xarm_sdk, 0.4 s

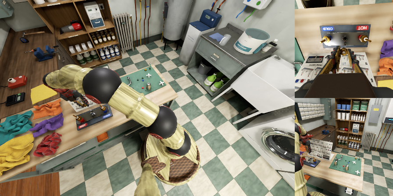R 533 491 182, 0 -1 -100, -8 100 -1, 25. Base. Camera 40 172 860, 46 -19 -87, -38 -93 1
arm.set_servo_cartesian([533.3, 491.1, 182.2, -179.2, -0.1, -175.2])
arm.set_gripper_position(158)
base.move(0.0, 0.0, 0.0)

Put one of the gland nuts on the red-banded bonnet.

arm.set_servo_cartesian([501.4, 585.1, 185.7, -179.4, -0.3, -152.7])
arm.set_gripper_position(99)
base.move(0.1, 0.1, 0.0)
